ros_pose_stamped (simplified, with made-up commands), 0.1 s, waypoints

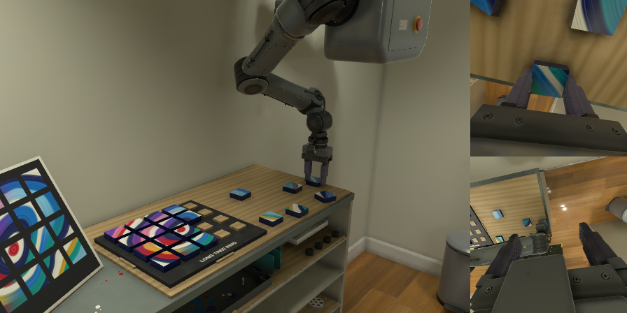R 407 -157 508, 0 0 -100, 0 -100 0, 94. L 205 -84 29, 0 0 -100, 100 9 0, 49. Base. Camera -545 1195 577, 63 -71 -31, -75 -66 1
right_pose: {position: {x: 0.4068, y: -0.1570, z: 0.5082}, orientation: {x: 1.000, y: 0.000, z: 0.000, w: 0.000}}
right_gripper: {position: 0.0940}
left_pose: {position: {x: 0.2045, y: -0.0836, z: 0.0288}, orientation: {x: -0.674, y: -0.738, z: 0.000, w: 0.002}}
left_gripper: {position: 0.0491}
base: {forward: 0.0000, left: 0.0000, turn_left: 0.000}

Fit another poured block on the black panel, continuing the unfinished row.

right_pose: {position: {x: 0.4077, y: -0.1575, z: 0.5086}, orientation: {x: 1.000, y: 0.000, z: 0.000, w: 0.001}}
left_pose: {position: {x: 0.2045, y: -0.0824, z: 0.0462}, orientation: {x: -0.674, y: -0.738, z: 0.000, w: 0.002}}
left_gripper: {position: 0.0401}
base: {forward: 0.0005, left: -0.0005, turn_left: 0.000}
